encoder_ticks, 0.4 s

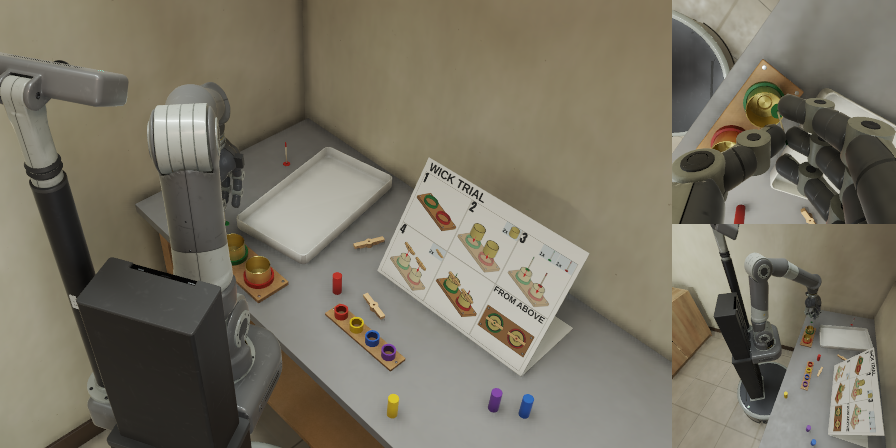R joints -3 -1 22 124 -18 59 3, 444 167 174, 12 2 -99, 98 13 12, 0, tips 0 -11 175, 30 4 177, 0 11 178, -30 4 177. Torso joints 656. Base. Camera -742 -513 1339, 70 24 -68, 33 -94 1
2019,2040,2297,3455,1847,2717,2077,0,0,-11,175,30,4,177,0,11,178,-30,4,177,656,0,0,2048

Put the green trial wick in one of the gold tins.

2028,2030,2285,3506,1865,2673,2068,0,0,-8,174,30,3,177,0,6,176,-30,3,177,656,0,0,2048
